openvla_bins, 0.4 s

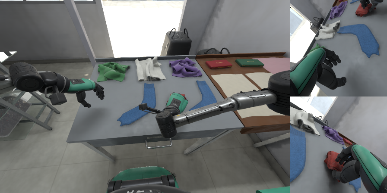R 141 39 521, 21 26 94, 44 -88 15, 25, tips 15 27 124, 21 67 125, 4 67 125, -12 67 122, -28 69 109. L -224 20 456, -1 63 77, -64 59 -49, 45, tips 15 -17 124, 21 -77 125, 4 -77 125, -13 -78 122, -28 -79 109. Base. Head -5 42. Camera 1267, 1 -63 -77

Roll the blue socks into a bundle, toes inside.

126 120 109 127 129 129 67 128 128 128 128 128 128 128 128 128 128 128 128 128 128 128 128 128 128 128 128 128 119 128 128 128 128 128 128 128 128 128 128 128 128 128 128 128 128 128 128 128 128
